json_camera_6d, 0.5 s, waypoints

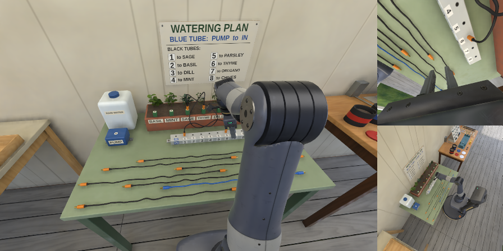R 203 34 682, 31 76 57, 20 -64 74, 25. Base. Head -6 41. Camera 609, 0 -75 -66
{"arm": {"position": [0.203, 0.034, 0.682], "rotation": [-0.930, 0.117, 0.349, 0.197, -0.643, 0.740], "gripper": 0.025}, "base": [0.000, 0.000, 0.000], "head": [-0.099, 0.720]}

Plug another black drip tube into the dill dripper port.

{"arm": {"position": [0.312, 0.100, 0.728], "rotation": [-0.705, 0.578, 0.410, -0.098, -0.653, 0.751], "gripper": 0.025}, "base": [0.000, 0.000, 0.000], "head": [-0.098, 0.720]}
